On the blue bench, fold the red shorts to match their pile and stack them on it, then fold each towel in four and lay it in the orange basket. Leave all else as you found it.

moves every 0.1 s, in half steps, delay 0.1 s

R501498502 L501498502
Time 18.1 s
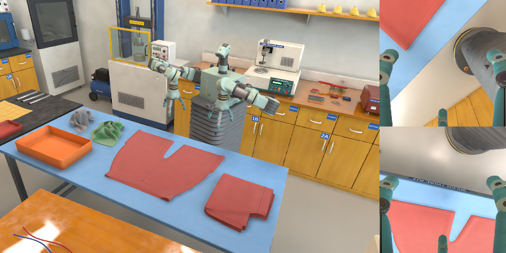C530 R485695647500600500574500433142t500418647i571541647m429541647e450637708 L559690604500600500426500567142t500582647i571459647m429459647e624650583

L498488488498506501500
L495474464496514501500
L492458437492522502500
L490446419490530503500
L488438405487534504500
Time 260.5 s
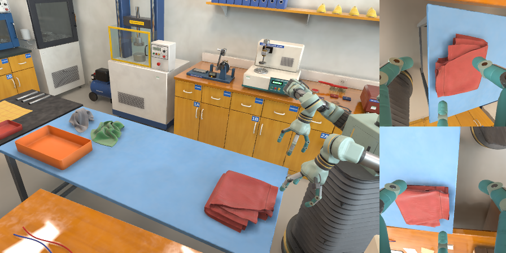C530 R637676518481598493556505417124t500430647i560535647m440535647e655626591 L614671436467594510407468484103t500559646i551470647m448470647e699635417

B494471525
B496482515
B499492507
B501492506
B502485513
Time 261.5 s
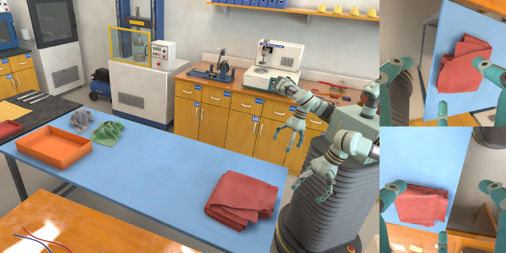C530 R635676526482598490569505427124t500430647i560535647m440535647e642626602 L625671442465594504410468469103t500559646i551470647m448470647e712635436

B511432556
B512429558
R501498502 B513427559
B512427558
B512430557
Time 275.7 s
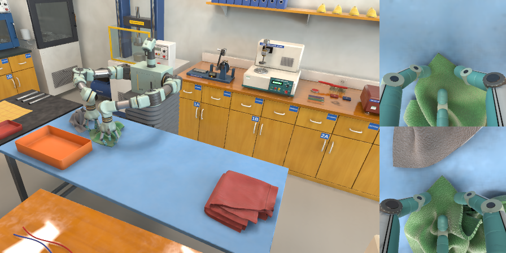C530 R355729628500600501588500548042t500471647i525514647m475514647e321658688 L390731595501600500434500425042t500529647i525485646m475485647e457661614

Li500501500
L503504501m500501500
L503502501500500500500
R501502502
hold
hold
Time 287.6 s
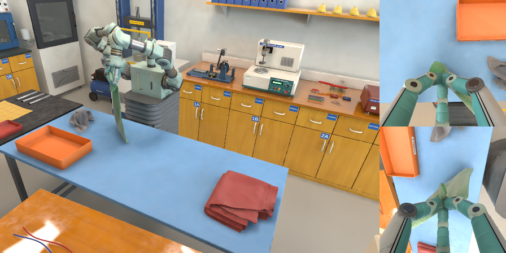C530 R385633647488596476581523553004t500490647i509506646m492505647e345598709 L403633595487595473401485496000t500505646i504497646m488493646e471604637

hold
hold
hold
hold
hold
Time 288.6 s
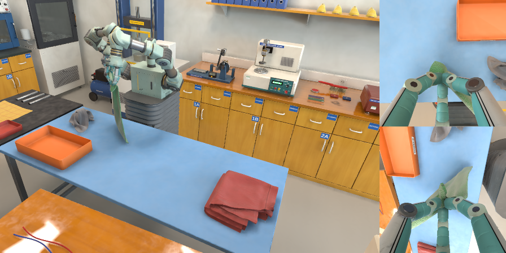C530 R385633647488596476581523553004t500490647i509506646m492505647e345598709 L403633595487595473401485496000t500505646i504497646m488493646e471604637

hold
hold
R497496509501508497500 L487498498496506501500
R494494513501514496500 L473496500494512500500
R489492518501520496500 L455496504490518501500
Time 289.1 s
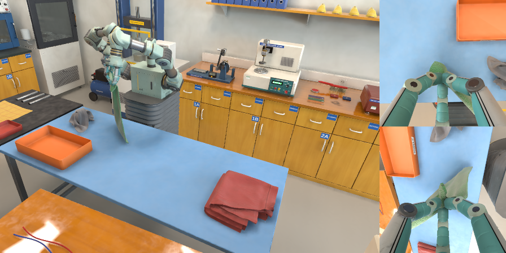C530 R385633647489596476582523552004t500490647i509506646m492505647e345598709 L402633595486595472401485498000t500505646i504497646m488493646e470604637

R487492519500524494500 L447494507487522500500
R486492521500526494500 L442494509487524500500
R487492519499530492500 L437494508487526500500
R489494518499530492500 L435496508485528501500
R491494518501532491500 L432496512485530501500
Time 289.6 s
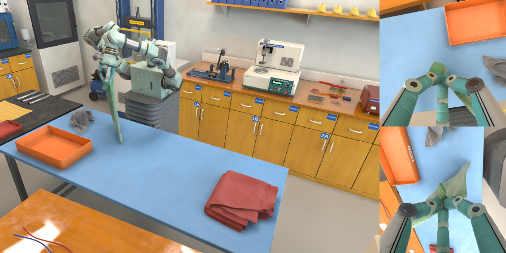C530 R383632650489597478590519538004t500490647i509505646m493505647e344598711 L391632596482593468402485514000t500505646i504497646m488493646e463604639

R490496516501532491500 L433498514485530501500
R492496513501534491500 L433498514485532501500
R493496511499534492500 L434500515484532501500
R494498508499534492500 L434500517484532503500
R496500508498534492500 L435502519484532503500
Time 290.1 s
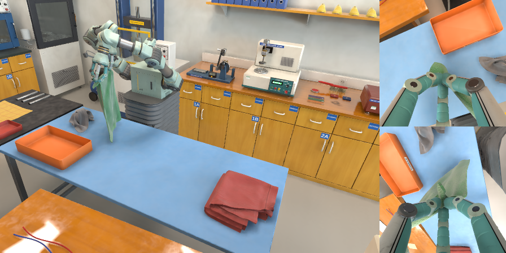C530 R381632652490597480597514518004t500490647i509505646m493505647e342598712 L378631599475590464407488535000t500505645i504497646m488493646e455606641

R496500506498534494500 L437502519484530503500
R497502505498534494500 L439504518484530501500
R497502505500532494500 L445504518485528501500
R499502504500530494500 L449504519485528501500
R499504503498528494500 L453504517488526502500
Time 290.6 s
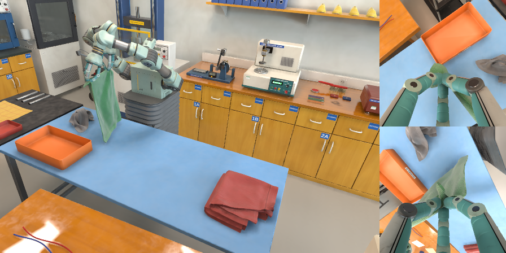C530 R380632653490598481599509496004t500490647i510505646m493506647e342598712 L365632602467586461416492554000t500505645i504497646m488493646e449608643

R501504502498526494500 L457504516488524502500
R503506501498522494500 L465508514490522501500
R513514496501516496500 L487514504493516498500
R526524489 L511524494498508494500
R541534483 L534532482503502491500
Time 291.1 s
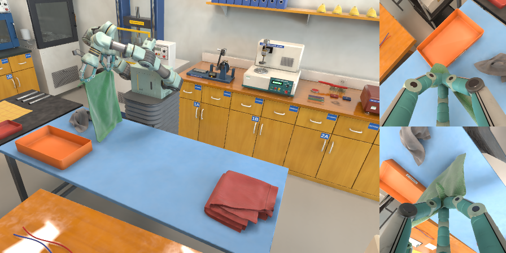C530 R380634652491598482598506481004t500490647i510505646m494506647e341599712 L358634605461584461425496566000t500505645i504497646m488494646e445610643

R550538479502502499500 L549538476506498487500
R557538475504500499500 L556538471508498487500
R561538474 L560538472508498487500
R567536472505500496500 L565536468508498487500
R570536469505500496500 L569536467508498487500
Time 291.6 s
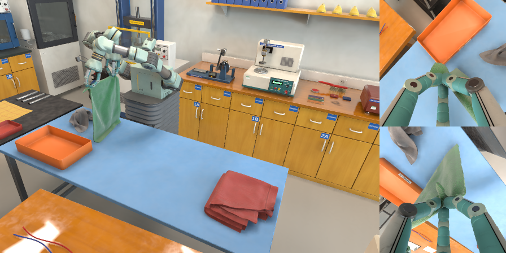C530 R389641648491598484598505480004t500490647i510505646m494506647e344602704 L367641600468588464425499566000t500505645i504497646m488494646e450611639

R574538468505500496500 L573538466510498484500
R574542468505500496500 L573542466510498484500
R574548468505500496500 L573546466512498486500
R570552469505500496500 L571552466512498486500
R568558469507498496500 L569558467512500486500
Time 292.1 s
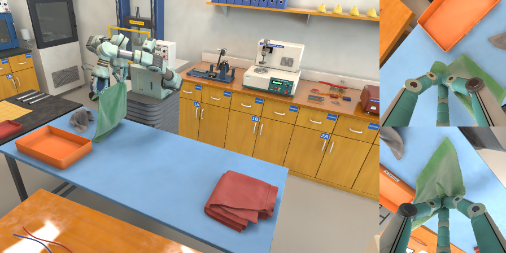C530 R403649641493599487598504479004t500490647i510505646m494506647e352605693 L380649593477592470424502565000t500505645i504497646m488493646e457613633

R568562469 L567562468512500486500
R566564470507500496500 L565564468512500486500
R566566470505500496500 L565566468513498487500
R564566471507500496500 L564566471515498487500t500470477
R562566471 L564566471515498489500
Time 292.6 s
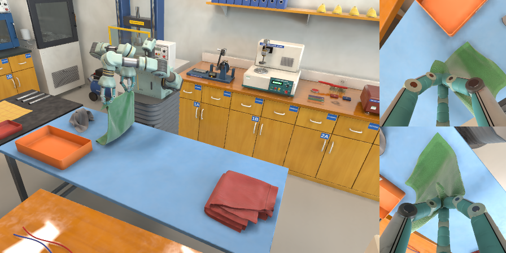C530 R415661635495599491598503480004t500490647i510505646m494506647e361611682 L393661587485596477424504565000t500505645i504496646m488493646e465617627

R560566472507500496500 L562564471515500489500
R558566473 L560564472515500489500
R557564475507500496500 L556562473513500489500
R555562476 L555562476514500491500
R553562476505500496500 L551558477514500491500
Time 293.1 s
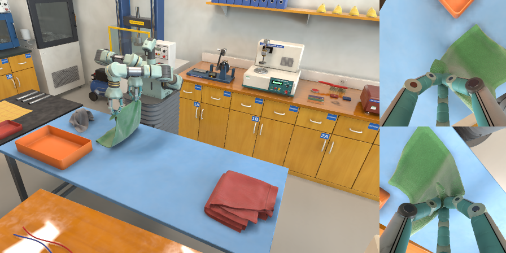C530 R427673629497600495598502480004t500490647i510505646m494506647e370620672 L404673581492599487425503566000t500505645i504496646m488493646e471623622

R550558479505500496500 L549558478514500491500
R548556480505500496500 L546554479512500492500
R542552482505500496500 L544552479510498492500
R541550483 L541548483510500492500
R535544484504500499500 L535542484509500495500
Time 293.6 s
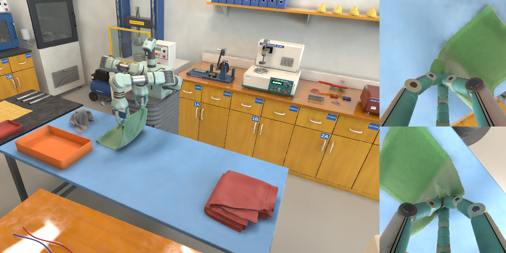C530 R436685625499600499598501480004t500490647i510505646m494506647e378628666 L414685577497600496424501566000t500505645i504496646m488493646e475630618

R525530492 L524530490507500496500
R513516496
hold
R499500504499500498500 L499498504
hold
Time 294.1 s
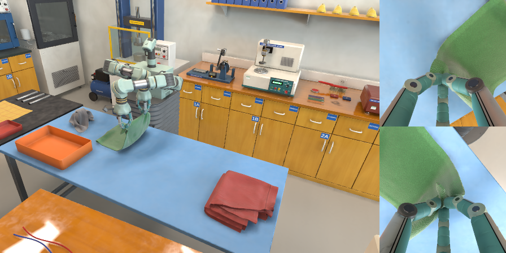C530 R441690623499600500598501480004t500490647i510505646m494506647e384633663 L418690575500600500424500566000t500505645i504496646m488493646e476633616

hold
hold
hold
R489496512501500504500 L490498514501500504500
R480498521504500507500 L480498523505500509500
R466498532506500513500 L468500536509500514500
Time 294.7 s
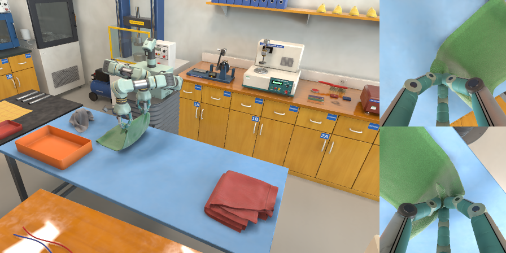C530 R440690623499600500598501480004t500490647i510505646m494506647e383633663 L418690575499600500424499566000t500505645i504496646m488493646e476633616

R459500536509500514500 L461500540510500518500
R456502540507500516500 L455502544511500520500
R454504538509500516500 L454504545511502522500e506532487
R452508541507500516500 L453508543511502522500
R452512539509500516500 L452514541511500522500
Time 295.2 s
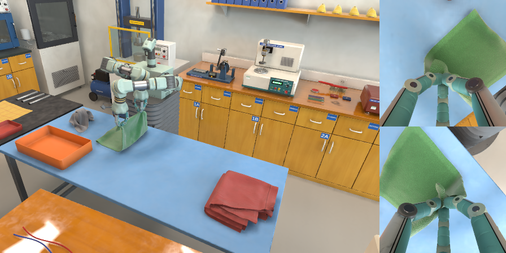C530 R432691630489599505597511481004t500490647i510505646m494506647e380630665 L409691583487599506426486565000t500505645i504496646m488493646e478636615

R454518538507500516500 L452518539511500522500
R455520536507500515500 L454522538511500522500
R458524533506500513500 L457522535509500520500
R463522529506500511500 L463522529508500518500
R473516519505500509500 L475516521
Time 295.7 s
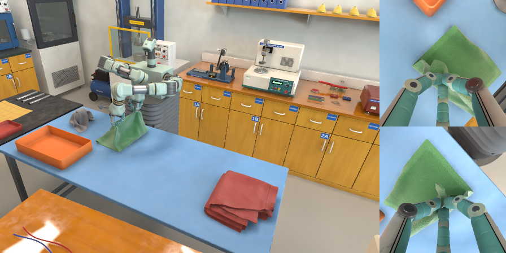C530 R423695636480597510596522482004t500490647i510505646m494506647e375628666 L400695589474596513429471564000t500505645i504496646m488493646e479643613

hold
L494500506
R499498504 L497496505501500502500
hold
hold
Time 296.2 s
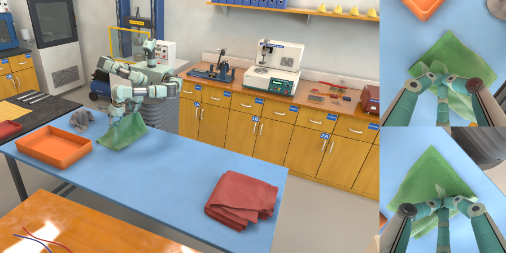C530 R420696638477597512595525482004t500490647i510505646m494506647e374629666 L398696591469594515430467563000t500505645i504496646m488493646e480646612

hold
hold
L499498503
R497498505 L497498503
hold
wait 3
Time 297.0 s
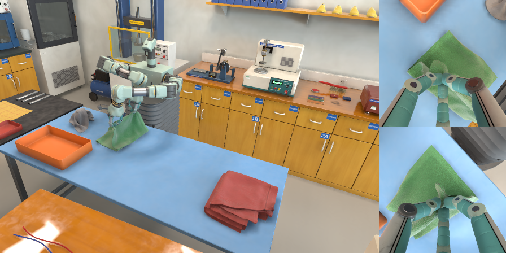C530 R420697638477597512595525482004t500490647i510505646m494506647e374629666 L397697591469594516430467563000t500505645i504496646m488493646e479646612

R499482503497502497500 L501480504497500497500
R501464502496502495500 L501464504494500494500
R502448499493500492500 L503448501492500490500
R504440501492500490500 L503440501489500487500
R506438498492500488500 L508438498489498487500
R509436495492500488500 L510436497489500485500
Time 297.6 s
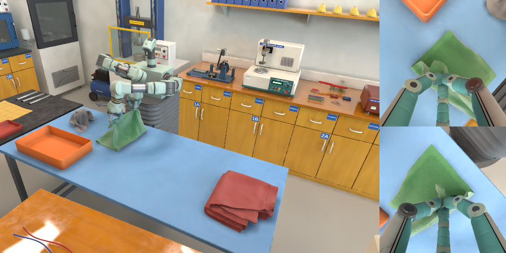C530 R421691638480598509596521482004t500490647i510505646m494506647e372626668 L398691591473596512429472564000t500505645i504496646m488493646e477641613

R513436494492500488500 L513434494489498485500
R516434491492500488500 L516432491488500483500
R519430487492500488500 L520430489484498484500
R522426484493500485500 L523426486482498485500
R529424480495500485500 L530424482479498486500
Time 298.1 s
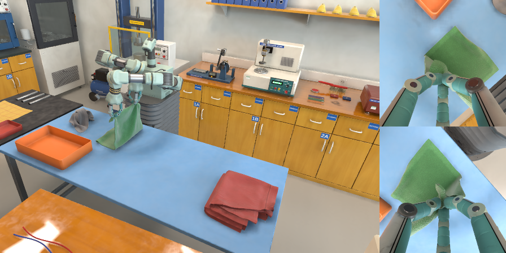C530 R423679636488599504597512481004t500490647i510505646m494506647e371620672 L401679589483598505426484565000t500505645i504496646m488493646e473631618

R534428476495500485500 L537426477479498486500
R542440474495500485500 L543438476479500486500
R548456472495500485500 L548454474480500485500
R554474472493500484500 L554474472485500486500
R560488470492500482500 L562488469491498486500
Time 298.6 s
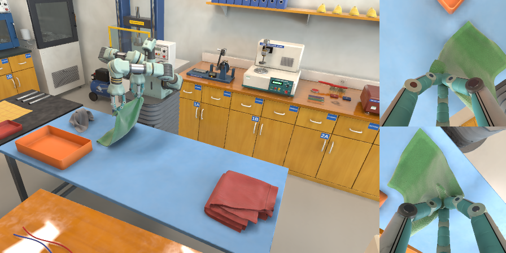C530 R431666630498600501598502481004t500490647i510505646m494506647e377616673 L408666584492599491425500566000t500505645i504496646m488493646e473621623

R567498468489500480500 L567498468496500489500
R573504466489502480500e536538474 L575504465500498487500
R575508465489502480500 L577508464500500487500
R577512464489500480500 L577510466500498487500
R572512468489500480500 L572512468500500487500
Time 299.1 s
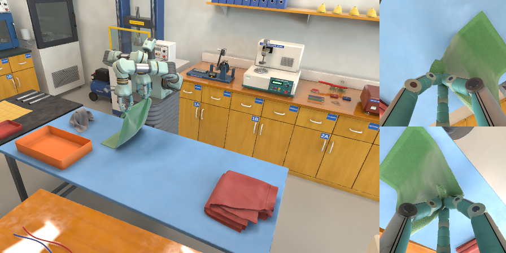C530 R444666623510599495597489480004t500490647i510505646m494506647e384621669 L421666577501599488425508565000t500505645i504496646m488493646e478619623

R566514470489500480500 L567514472500500487500
R557518475489500480500 L559518474500500487500
R549524478491500480500 L551522477501500489500
R544532481492500482500 L546532479499498490500
R541540483492500482500 L541540483499500492500
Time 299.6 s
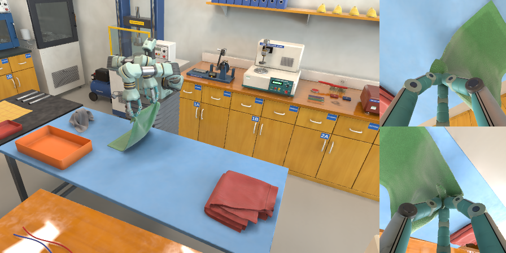C530 R457669617522597489595476482004t500490647i510505646m494506647e389627666 L434669570508599488425514565000t500505645i504496646m488493646e483620622

R537548484491500484500 L539548485499498492500
R534554487491500484500 L535552486499500492500
R530556490491500484500 L530556488
R525558492493500485500 L526558489498500494500
R521556493493500485500 L523558493498500494500
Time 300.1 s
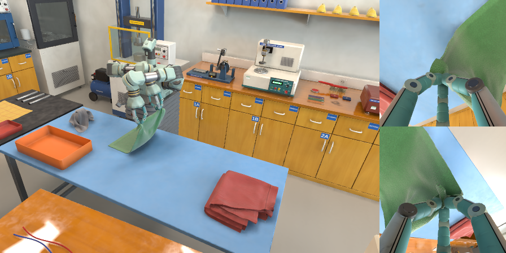C530 R465679613532593484592465483004t500490647i510505646m494506647e388637662 L442679567514598488426518565000t500504645i504496646m488493646e488624620

R517554494494500487500 L519552494498500494500
R512538498 L514538498
hold
hold
hold
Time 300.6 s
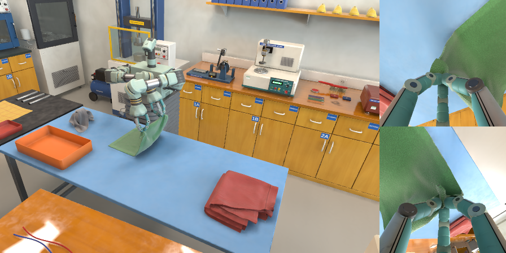C530 R469688611539590480589458485004t500490646i510505646m494506647e386646659 L446688565516598487427521565000t500504645i504496646m488493646e490629618

R499498503
R499498503
hold
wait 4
R487496511504500507500 L487496511504500505500
R476496516509500516500 L472498518508500510500
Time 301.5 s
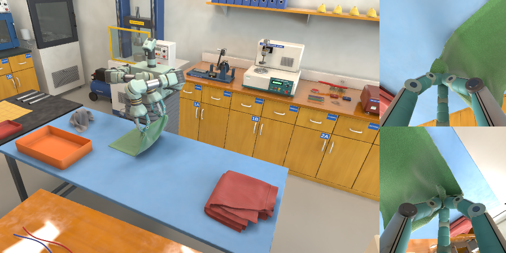C530 R469688611539590480589458485004t500490646i510505646m494506647e386646659 L446688565517598487427521565000t500504645i504496646m488493646e491629618

R461496523513500525500 L456498525512500517500
R454496528514500529500 L447498530515500520500
R447498532517500532500 L440498534516500524500
R442500536518500536500 L437500538517500526500
R437500538519500538500 L433502539518500528500
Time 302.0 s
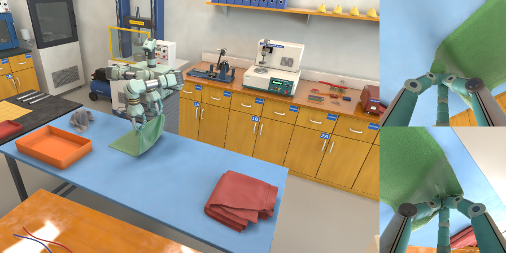C530 R462689615526596487594472482004t500490647i510505646m494506647e388640660 L438689569507600495425508566000t500505645i504496646m488493646e489631617

R435502538519500540500 L433506539518500530500
R433508541519500540500 L433512539518500530500
R433516541521500539500 L433518541516500530500
R433526541521500537500 L437526539516500530500
R435532540518500536500 L439530539514500529500
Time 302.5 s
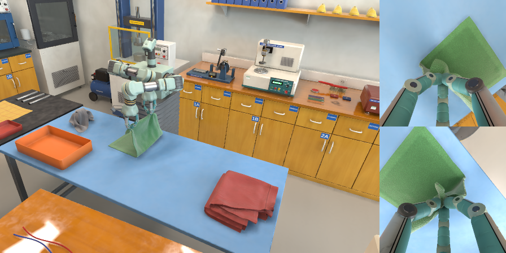C530 R449690622500600500598500481004t500490647i510505646m494506647e391633663 L425691576488599506426487566000t500505645i504496646m488493646e489636614

R437534538518500534500 L446532534513500527500
R444532535514500529500 L451530531511500522500
R460522526509500522500 L465520522507500516500
R478512516
L492504509
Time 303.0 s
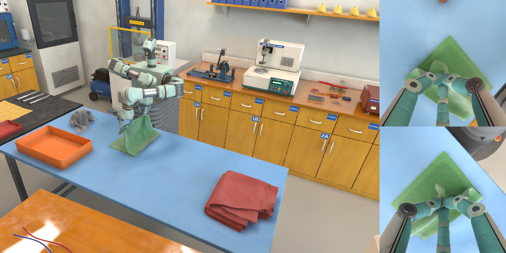C530 R437697629479597511596522482004t500490647i510505646m494506647e392631664 L414697582471595515429469564000t500505645i504496646m488493646e490645612

R497500505501500502500
hold
hold
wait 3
R494506508499502498500 L494504508499500496500
R490516514499502496500 L487514513496500495500
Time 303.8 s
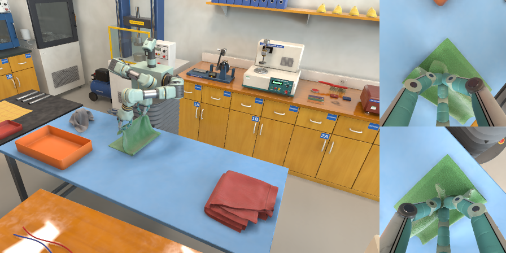C530 R436697629477597511595525482004t500490647i510505646m494506647e393631664 L413698583470594515430467563000t500505645i504496646m488493646e490646612

R483526518496502495500 L481524519495502491500
R480532521496502493500 L476530523495502491500
R478534524495502491500 L475534525494502489500
R480538523495502491500 L475536525492502490500
R480540523495502491500 L476540525492502488500
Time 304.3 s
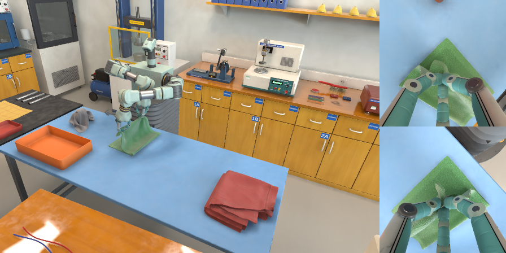C530 R433702632480598510596521481004t500490647i510505646m494506647e385634663 L410702585474596513429472565000t500505645i504496646m488493646e487647611

R480544523495504491500e444544491 L476542525492502488500
R481546525494504489500 L475544525491502486500
R481548525494504489500 L475546525491504486500
R483548525494504487500 L475546525493504484500
R485546524494504487500 L476548525493504484500
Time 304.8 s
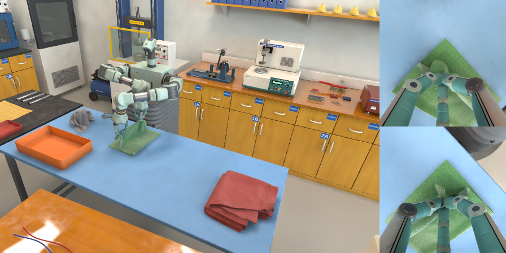C530 R430711636487599507597514478004t500490647i510505646m494506647e375641661 L405711589483598508428482567000t500505645i504496646m488493646e481648611

R486546521494504487500 L480546521491504484500
R487546519494502489500 L483546520491502486500
R490546516494502489500 L486544515491502486500
R492544513495502491500 L490544514494500487500
R493540511495500491500 L493542511494500487500
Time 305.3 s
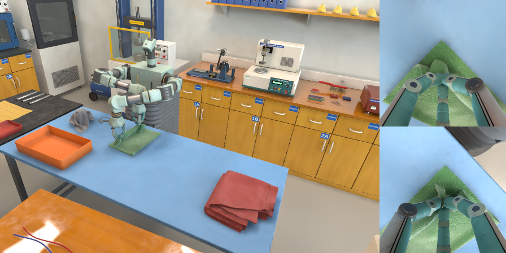C530 R427721639495600503597506476004t500490647i510505646m494506647e366650661 L402720593493600503428493569000t500505645i504496646m488493646e473650612

R494536508495500491500 L494536508494500489500
R496524506 L496524506
hold
hold
hold
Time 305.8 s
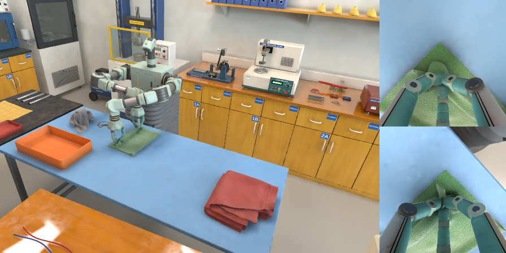C530 R426727640500600500597500476004t500490647i510505646m494506647e361656661 L401727594500600500428500569000t500505645i504496646m488493646e468653612

R501498504
hold
Rt500533476i463479464m535477463 L499498503499500498500i466521463m537521466
R499500503t500526483i469483475m528481474 L499500503t500478484i473517474m531518475
R499502503t500510494i486493492m511491491 L499502503t500495496i491507492m516509492
R499504504t500498499i500501499m497500499 L498504501t500507501i506498500m503501500
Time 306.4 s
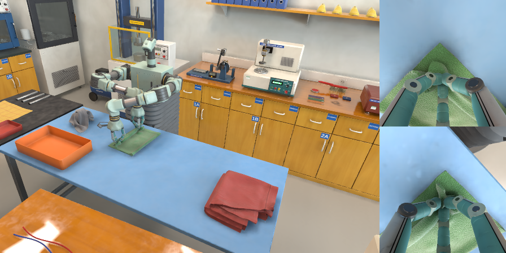C530 R426728640500600500597500476004t500490647i510505646m494506647e361656661 L401728594500600500428500569000t500505645i504496646m487493646e467653612

R498504507t500497500i502502500m494501500 L496504501t500508501i508497501m502500500
R499504509t500495499i504503500m492502500 L494506502t500511501i511495501m500498500
R497504509t500496499i504503500m492502500 L492506502t500509501i508496501m499498499
R497502509t500494499i505503500m491503500 L492504501t500510501i507496501m496497500
R497500509t500496500m491504500 L492500501t500505500i506496501m496497500
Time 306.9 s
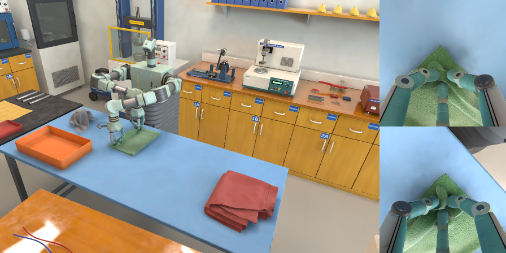C530 R426729641500600500597500476017t500483646i514508646m486508646e361657661 L400729594500600500428500569016t500518647i514492646m487493646e466654612

R497500509t500497500i504502500m491504500 L492498501i504497500m495497500
R497498509t500496500i504503500m491505500 L492498501t500502500i505497500m495497500
R497498509t500496501m493504501 L492498501t500502500i505497500
R497498509t500495501i505503500m493504501 L494496500t500503500i506497500m495498500
R497498509 L494496500t500503500i506497500m496498500
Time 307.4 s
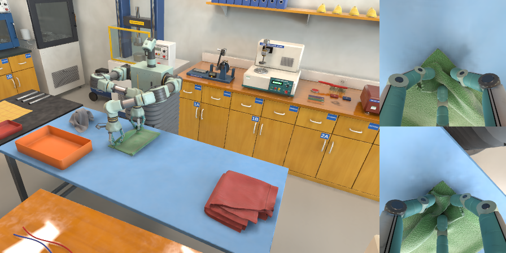C530 R426729642500600500597500476034t500477647i519512646m475513646e360657662 L398729593500600500428500569030t500523647i520488646m481489646e464654613

R499498511t500495500i505502500m495504501 L494496500t500504500i507497500m496498500
R499498511 L492498501t500504500i507496500m496498500
R499498511 L492498501
R497498509i501501500m500501500 L492498501i504498501
R497498509m501499500 Li499500501
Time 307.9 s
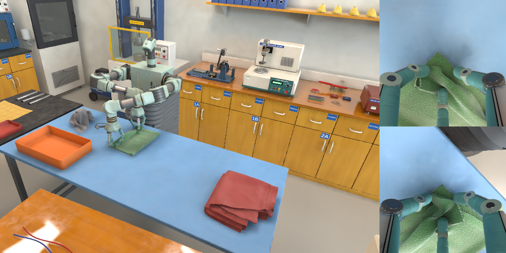C530 R425729644500600500597500476045t500471647i525514646m470517647e359657662 L397729593500600500428500569043t500528647i528484646m476486646e463654613

Rt500502500i499499500m500500499 L494498502i497502500
Rt500506498i493496498m507496498 Li496502500
Rt500499500i501500500m503498500
Rt500498500i502501500m503498500
Rm501499501 L501496502
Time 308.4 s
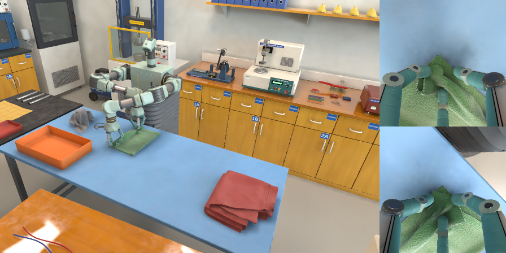C530 R425729645500600500597500476039t500474646i522513646m474515646e359657662 L396729593500600500428500569041t500528647i525485647m475486646e462655613

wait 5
L501496502
hold
hold
R499484503 L501484502500502500500
R499472504 L499472503
R498462507 L496462501
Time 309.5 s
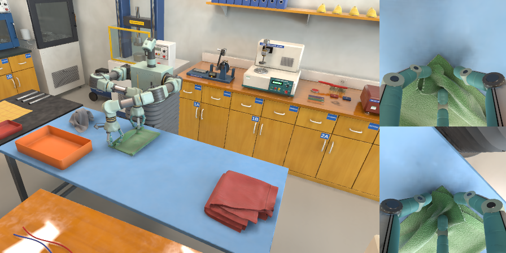C530 R425729645500600500597500476041t500472646i525514646m475514647e359657662 L396728592500600500428500570041t500528647i525485647m475486646e462654613

R496462512 L492462501
R490472520 L482472495
R482482529 L469482489
R478490537 L461490483
R477494539 L458496482
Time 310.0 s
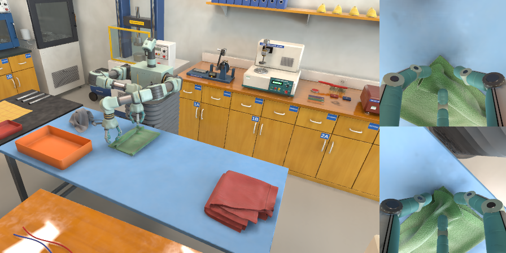C530 R423723648500600500597500475041t500472646i525514646m475514647e357653663 L393723591500600500429500570041t500528647i525485647m475486646e459651614

R482504535 L466506486498500501500
R485516526 L476516491
R493528517 L486528496
R495536510 L494534496
R498528507 L497528499
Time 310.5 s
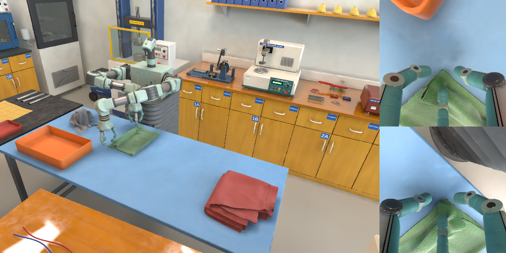C530 R420726653500600500597500476041t500472646i525514646m475514647e353654665 L388726588500600500429500570041t500528647i525485647m475486646e451654617

R499516504
hold
hold
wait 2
R501502502 L501502502
R501506502 L501504502
